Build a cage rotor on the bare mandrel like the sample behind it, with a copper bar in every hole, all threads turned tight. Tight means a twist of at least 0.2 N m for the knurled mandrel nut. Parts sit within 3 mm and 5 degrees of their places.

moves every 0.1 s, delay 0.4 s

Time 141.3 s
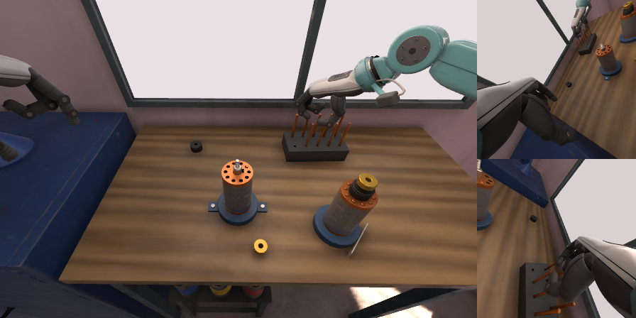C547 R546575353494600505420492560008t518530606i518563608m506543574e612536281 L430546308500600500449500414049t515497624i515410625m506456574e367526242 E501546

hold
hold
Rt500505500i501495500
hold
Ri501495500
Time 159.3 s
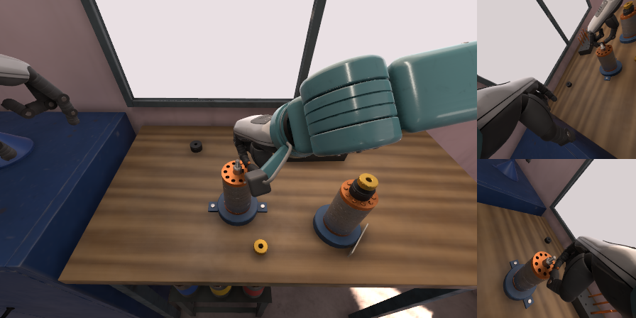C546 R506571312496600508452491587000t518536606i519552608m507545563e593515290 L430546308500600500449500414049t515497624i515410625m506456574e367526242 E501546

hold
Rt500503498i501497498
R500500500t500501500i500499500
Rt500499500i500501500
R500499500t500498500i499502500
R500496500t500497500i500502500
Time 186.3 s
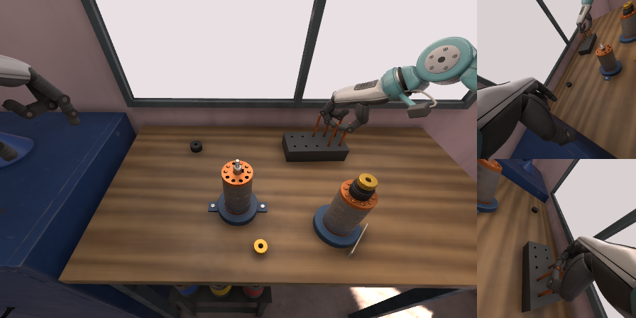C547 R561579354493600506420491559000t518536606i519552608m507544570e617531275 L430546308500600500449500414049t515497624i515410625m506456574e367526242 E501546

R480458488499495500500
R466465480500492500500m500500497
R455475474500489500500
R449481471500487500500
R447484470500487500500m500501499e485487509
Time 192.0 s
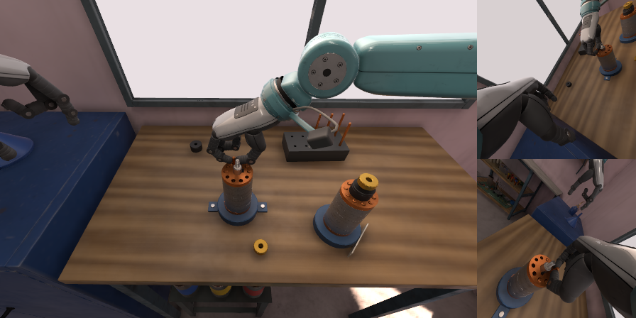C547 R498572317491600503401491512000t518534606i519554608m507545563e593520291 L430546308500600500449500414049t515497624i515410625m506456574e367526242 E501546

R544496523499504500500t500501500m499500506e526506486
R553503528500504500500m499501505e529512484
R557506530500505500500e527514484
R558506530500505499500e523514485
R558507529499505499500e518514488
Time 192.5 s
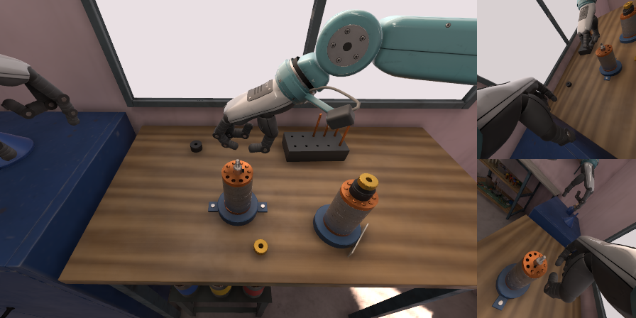C546 R507566322491600503402491515008t518530606i518563608m507543570e601521287 L430546308500600500449500414049t515497624i515410625m506456574e368526242 E501546

R558508530499505500500e514512490
R558508531500505500500e510509492
R556507529500505499500e506508495
R552507526500505499500e502506499
R542508522500504500500
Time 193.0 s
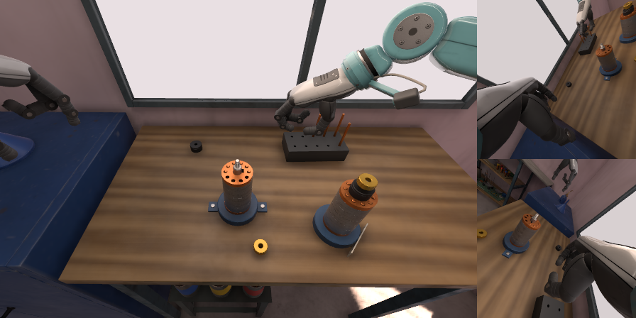C546 R538569338491600502403491523008t518530606i518564608m506544574e613528280 L430546308500600500449500414049t515497624i515410625m506456574e367526242 E501546

R531506517500503500500
R518505510
R508503505
R503502502
hold
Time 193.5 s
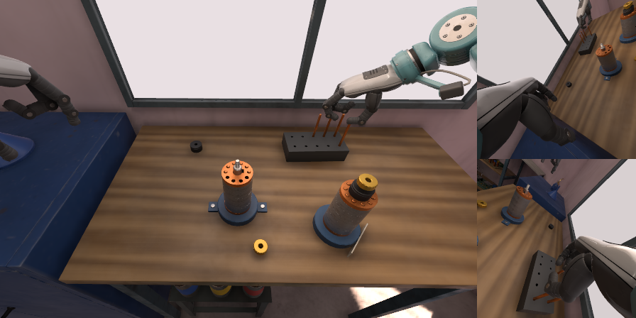C547 R564573352491600503405490531008t518530606i518564608m506544574e614532279 L430547308500600500449500414049t515497624i515410625m506456574e367526242 E501546

hold
hold
hold
hold
hold
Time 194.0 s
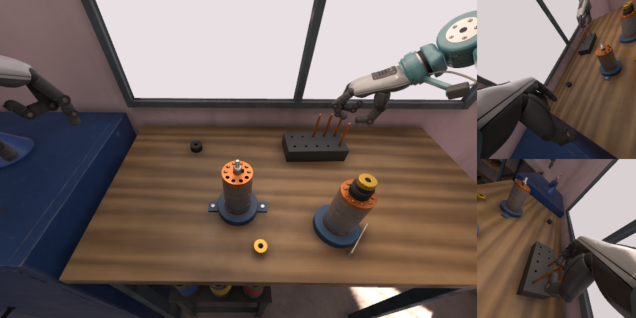C547 R568574354491600503406491532008t518530606i518564608m506544574e613533280 L430547308500600500449500414049t515497624i515410625m506456574e367526242 E501546

R500502500
R500505500
R500509499
R500512499
R500510500
R500507500500501499500
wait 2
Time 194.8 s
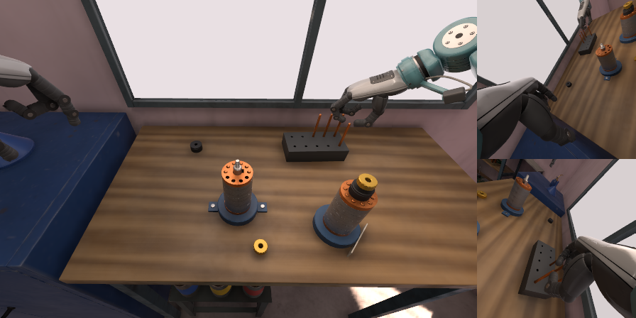C547 R568578354491600503406491532008t518530606i518564608m506544574e613535280 L430547308500600500449500414049t515497624i515410625m506456574e367526242 E501546

hold
Rt499505500i500495500
hold
Rt500504500i501495500
Ri501495500
Rt500501500i500495500
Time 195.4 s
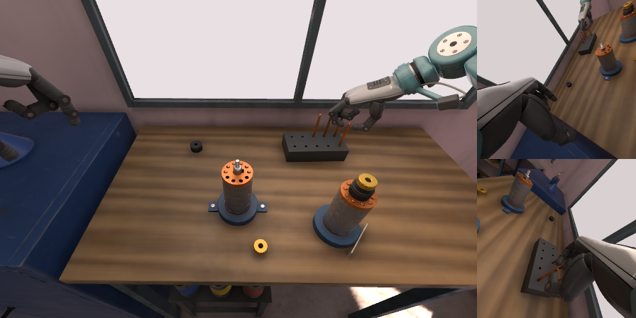C547 R568580354492600503406492533005t517532606i518562608m506544574e614535279 L430547308500600500449500414049t515497624i515410625m506456574e367526242 E501546

Rt500501500i500495500
Rt500502500i500495500
Rt500503500i501495499
Rt500500499i500499499
Rt501502498i501497497m500500499
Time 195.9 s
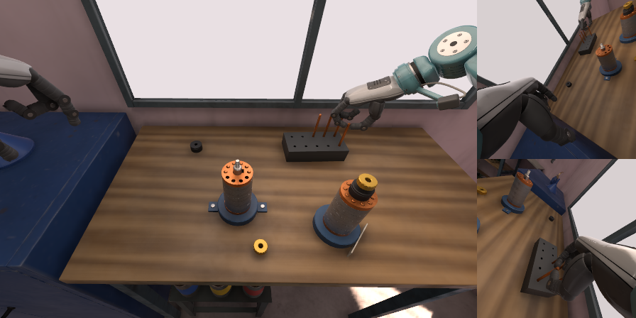C547 R568579354492600503406492533000t517536606i519556608m506544574e614535279 L430547308500600500449500414049t515497624i515410625m506456574e367526242 E501546

Rt501504497i501496497m500500497
Ri501495497
R500499500t501505498i501495498m500500497
R500496500t500505498m500500497
R500488500m500500497
R500478500t500506498m500500497
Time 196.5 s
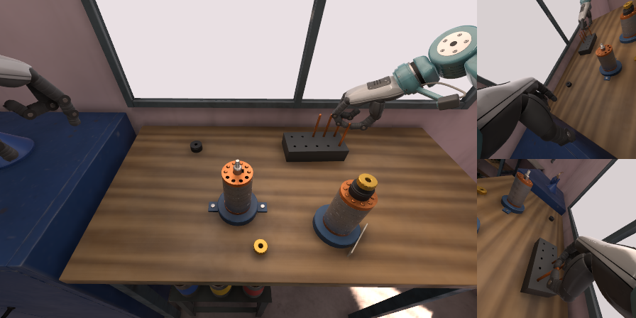C547 R568579354492600503406492533000t518536606i519553607m506544572e614535279 L430547308500600500449500414049t515497624i515410625m506456574e367526242 E501546

R499466500m500500497e497482501
R498455499
R491452494i500494497m500500497
R479456487
R466465479
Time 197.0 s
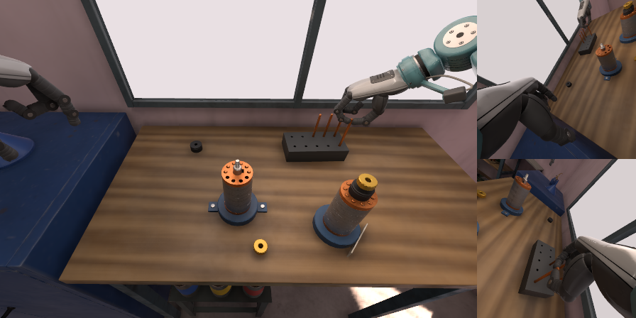C547 R568573354492600503406492533000t517537606i520553608m506544568e613531280 L430547308500600500449500414049t515497624i515410625m506456574e367526242 E501546

R456475473m500501498e503484492
R450481469e501484494
R448484468e497485497
R447484468501499501500e493485501
R447485468e489483503
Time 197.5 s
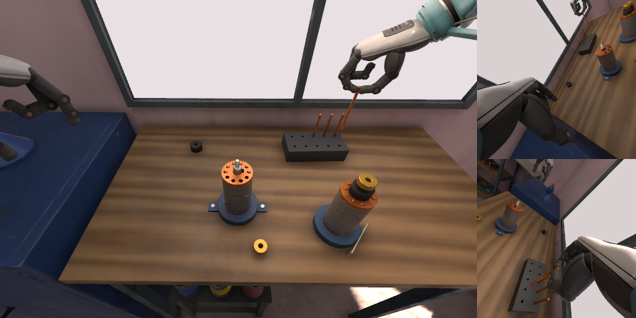C547 R554550345493600503406492533000t517537606i519553608m506544564e613521278 L430546308500600500449500414049t515497624i515410625m506456574e367526242 E501546

R447484468e485481505
R448486468e481479506
R448488468
R447493468
R451500470
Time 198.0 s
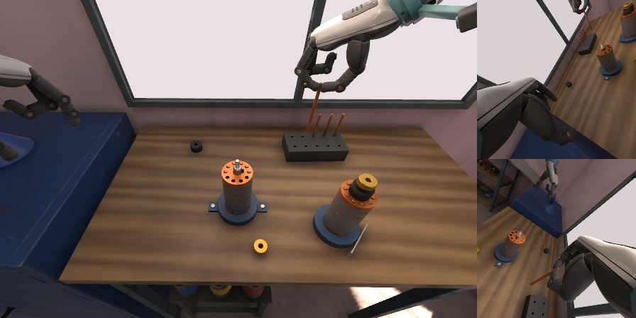C546 R529542330492600504406491532000t517537606i519553608m506545563e608512278 L430546308500600500449500414049t515497624i515410625m506456574e367526242 E501546

R457509474e475484506
R469517481
R483522490
R494520496
R499513499
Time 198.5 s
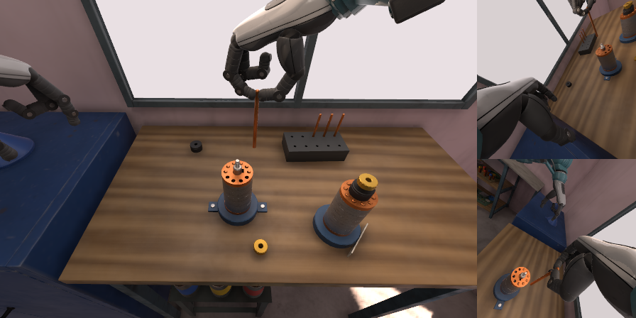C547 R502539313492600504406492532000t517537606i519553608m506545563e595501282 L430546308500600500449500414049t515497624i515410625m506456574e368526242 E501546

R500506500
hold
hold
hold
R500500500
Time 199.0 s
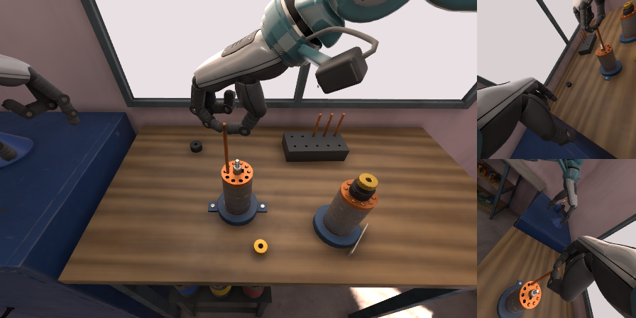C547 R495548309492600504406491532000t517537606i519553608m506545563e592502284 L430546308500600500449500414049t515497624i515410625m506456574e367526242 E501546

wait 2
R500501500
R500502500
R499503500499500500500
R499504500
R500505500
R500505500
R500503500
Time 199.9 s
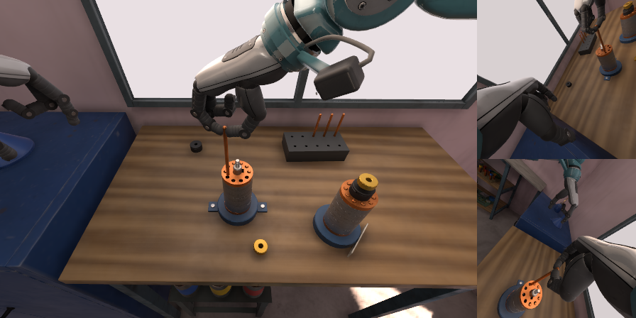C546 R495549309492600503406491532000t517537606i519553608m506545563e592502284 L430546308500600500449500414049t515497624i515410625m506456574e367526242 E501546

R500502500
hold
Rt502506497
hold
hold
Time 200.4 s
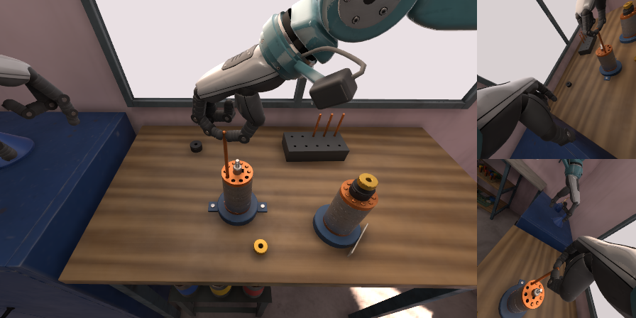C547 R495551309492600503406491532000t517537606i519553608m506545563e592503284 L430546308500600500449500414049t515497624i515410625m506456574e367526242 E501546

R500502500
R500505500
R500510499
R500514500e501502501
R500519500i501494496e500503502
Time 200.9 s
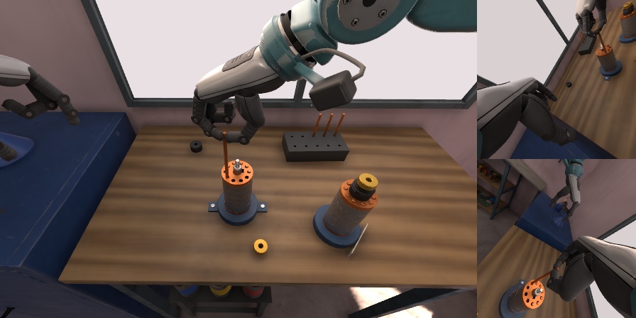C547 R495551309492600503406491532000t518537606i519553608m506545563e592503284 L430546308500600500449500414049t515497624i515410625m506456574e367526242 E501546

R500523500e500505503
R500527500e501507504
R500528500e499508505
R500524500e498508505
R500519499e499507504
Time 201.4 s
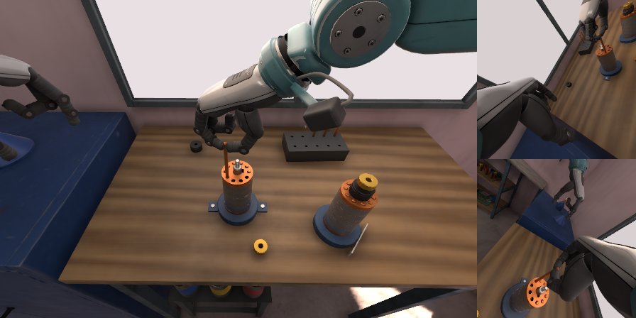C546 R495558309492600503406491532000t518537606i519553608m506545563e592505286 L430546308500600500449500414049t515497624i515410625m506456574e367526242 E501546

R500513500e499505503
R500507500e500501501
hold
hold
hold
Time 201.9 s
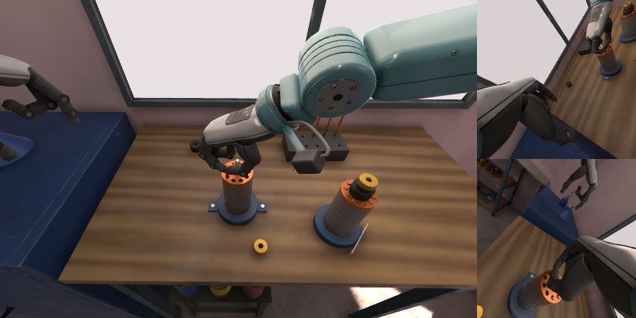C547 R495570309492600503406491532000t518537606i519553608m506545563e591509288 L430546308500600500449500414049t515497624i515410625m506456574e367526242 E501546

R500501500t501503498i501497498
Rt499500500i500499500
R500500500t500499500i500501500
Rt500498500i500502500
R500496500t501498500i500503500
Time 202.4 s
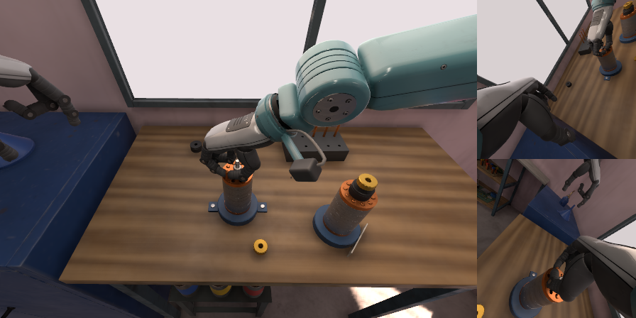C547 R495572309492600503406491532000t518537606i519553608m506545563e591509288 L430547308500600500449500414049t515497624i515410625m506456574e367526242 E501546

R500491500500501501500t500497501i499503500
R501482501500503501500t500493501i499509499m500499504
R503475503500507500500t499495500m500498507
R511473510500515500500t499498499m500499509
R521478519500524500500e508478482
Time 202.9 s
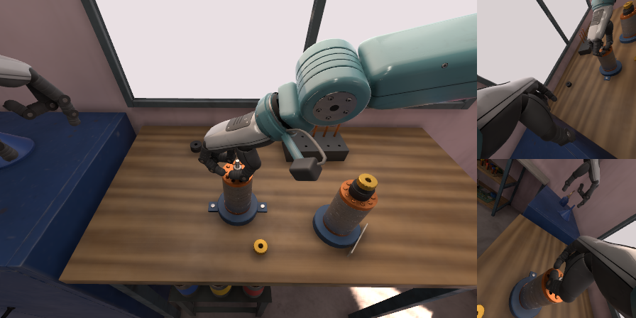C547 R495570309491600503406491532002t518534607i519556608m506545563e592509288 L430547308500600500449500414049t515497624i515410625m506456574e367526242 E501546

R533491530500530500500m500501504e511482482
R542503538500533500500m500500502
R546510542500534500500m500500502
R547513543500534499500
R547513544500534499500e504503499
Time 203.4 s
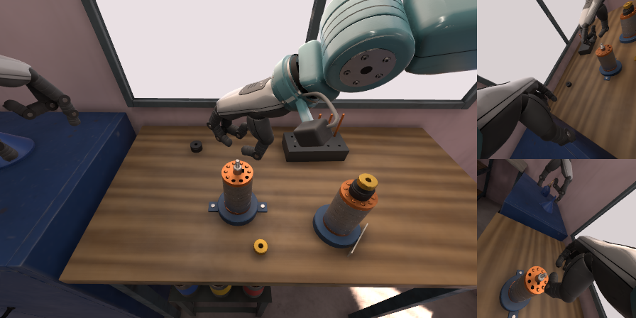C546 R504560317493600506422491561009t517530606i518564607m506543572e596500281 L430546308500600500449500414049t515497624i515410625m506456574e367526242 E501546

R547513544500534500500e501504502
R547513544501533499500e498505505
R547513543501533499500e494507509
R544513540500531499500e491508511
R538513536500527499500e492513513
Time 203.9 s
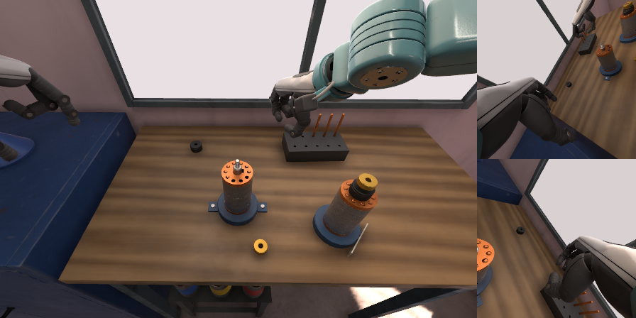C547 R529566340497600508472491596009t517530606i518564607m506543574e600501279 L430546308500600500449500414049t515497624i515410625m506456574e368526242 E501546

R530512528501521499500e494516513
R522510520501516500500e496514510
R513507512500510500500
R506504506
R501502502500501499500
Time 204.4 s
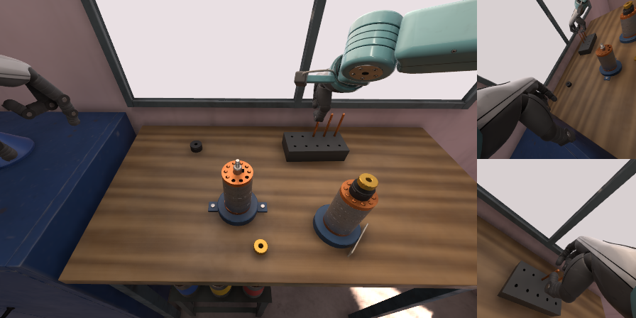C547 R550572360502600509523491597009t517530606i518564607m506543574e597507284 L430546308500600500449500414049t515497624i515410625m506456574e367526242 E501546

hold
hold
hold
R500500500
hold
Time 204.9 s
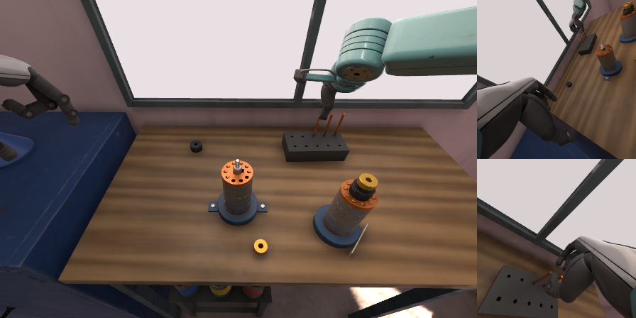C546 R554574363503600509532491594009t517530606i518564607m506543574e596509286 L430546308500600500449500414049t515497624i515410625m506456574e367526242 E501546

hold
R500502500
R501505499
R501510499
R501513500
R500511500
R500507500
hold
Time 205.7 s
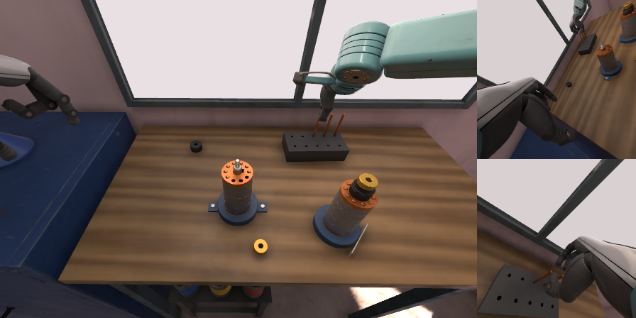C546 R554577363503600509532491594009t517530606i518564607m506543574e596510286 L430546308500600500449500414049t515497624i515410625m506456574e367526242 E501546

hold
R500500500
hold
Rt500502500i500498500
Rt500505500i500495500
hold
Ri500495500
Ri500495500
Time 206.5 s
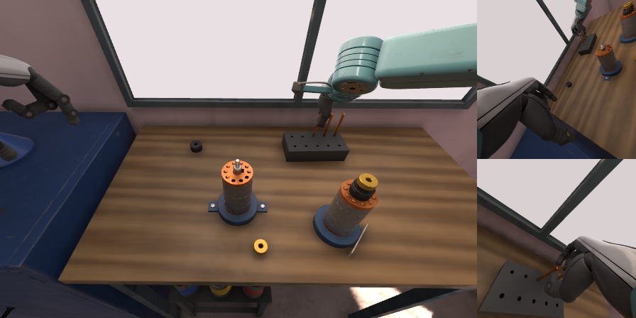C547 R554579363503600509532491594007t517531606i518563608m506543574e596512287 L430546308500600500449500414049t515497624i515410625m506456574e367526242 E501546

Rt500501500i500495500
Rt500502500i500495500
Rt500502500i500495500
Rt500503500
Rt500500499i500499499
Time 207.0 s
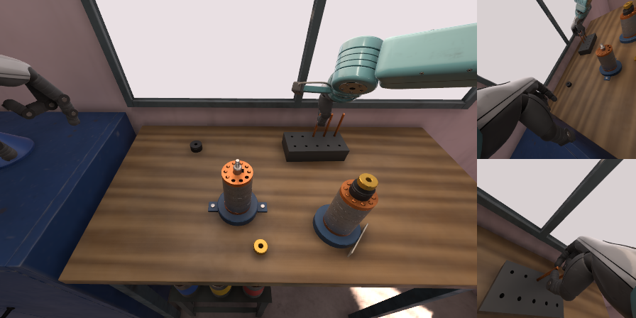C547 R554579363503600509532491594000t517535606i518557608m506543574e596512287 L430546308500600500449500414049t515497624i515410625m506456574e367526242 E501546

Rt501502498i501497497m500500498
Rt501504497i501495496m500500497
Rm500500497
R500497500t501505498i501495498m500500497
R500492500m500500497
R500482500m500500497
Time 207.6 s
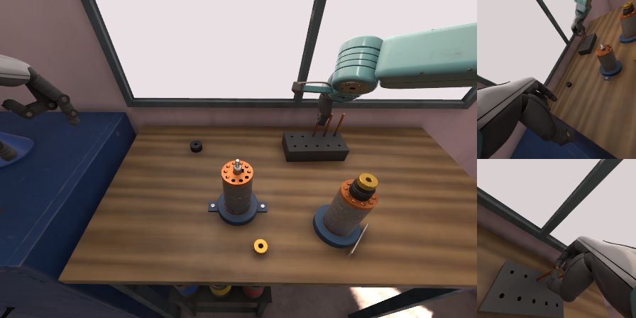C547 R554579363503600509532491594000t518536606i519553607m506543572e596512287 L430546308500600500449500414049t515497624i515410625m506456574e367526242 E501546

R499472499t501506498m500500497
R495462494500502500500e497481492
R489457488500504500500m500500497e493476491
R478462476500508500500e487474492
R469471465500512500500m500500497e479474495
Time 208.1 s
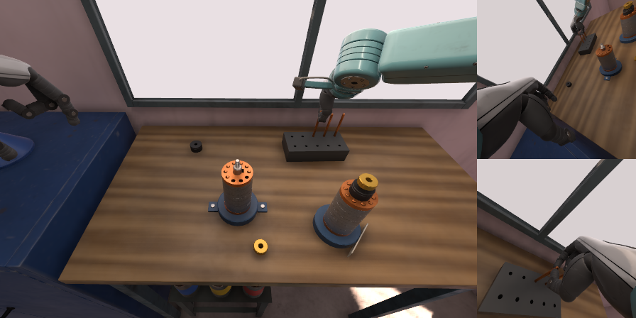C547 R554574363503600509532491594000t518536606i519553608m506544568e596509285 L430546308500600500449500414049t515497624i515410625m506456574e367526242 E501546

R462479458500514500500e472475497
R459482455499515500500
R458485454499516500500m500501499
R458486453499516500500
R458488453499516500500e455481495
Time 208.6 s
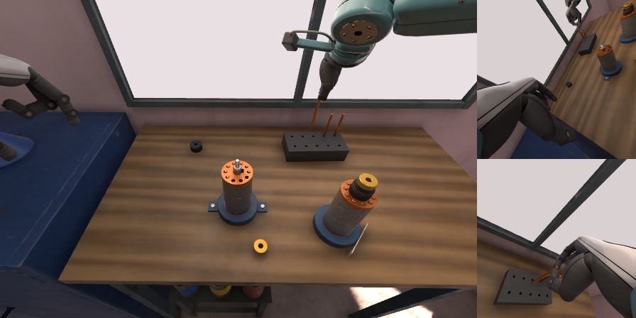C547 R544556351504600509545490589000t518537606i519553608m506544564e588496282 L430546308500600500449500414049t515497624i515410625m506456574e367526242 E501546

R458489454499516500500
R460493456499515500500
R463498460499513500500
R471502468500510500500
R479504477500507500500
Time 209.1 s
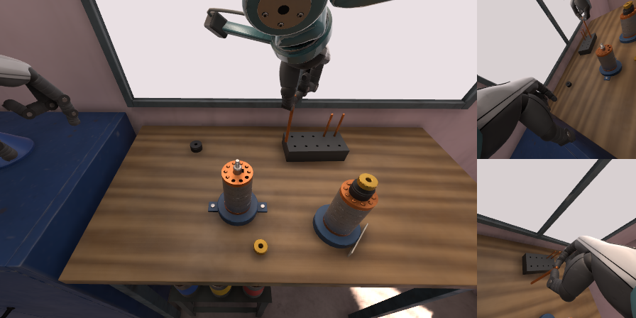C547 R522548326506600507568491573000t518537606i519553608m506544563e566486280 L430546308500600500449500414049t515497624i515410625m506456574e367526242 E501546

R488504487499505500500e487506504
R494503494e495508507
R498502498e499506505
hold
hold
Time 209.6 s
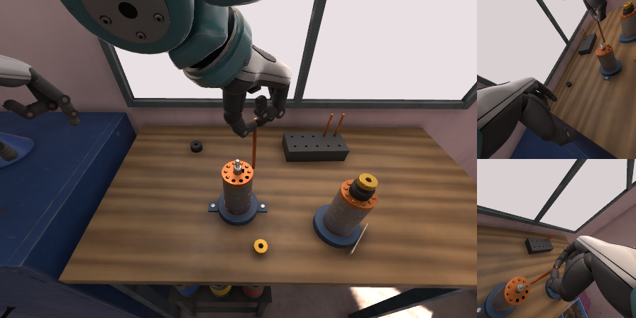C546 R506548309508600505581491558000t518537606i519553608m506544563e551485279 L430546308500600500449500414049t515497624i515410625m506456574e368526242 E501546

hold
hold
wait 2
R500500499
R500501499501500500500e502505505
R499503498501500501500e502508508
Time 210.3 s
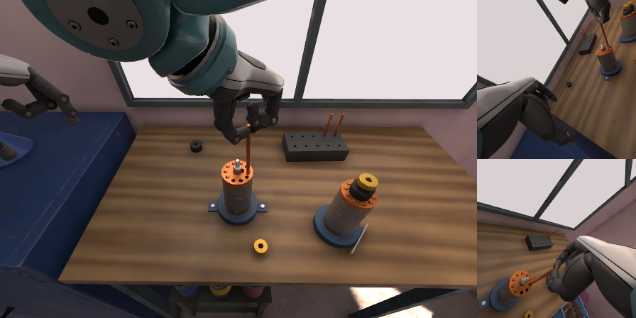C547 R506548308508600505581491557000t518537606i519553608m506544563e551487279 L430546308500600500449500414049t515497624i515410625m506456574e367526242 E501546

R499505499501500501500e502507507
R500505500e502504504
R500505500
R500504500
hold
R500501500
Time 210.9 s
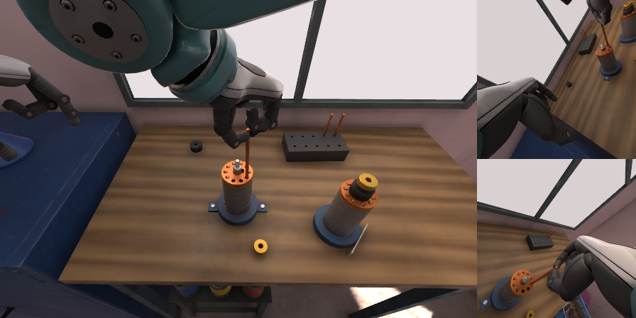C547 R505550307507600506581491557000t518537606i519553608m506544563e551489282 L430546308500600500449500414049t515497624i515410625m506456574e367526242 E501546

hold
hold
hold
R500502500
R500505500t501506497i501494497
R501509500499500501500
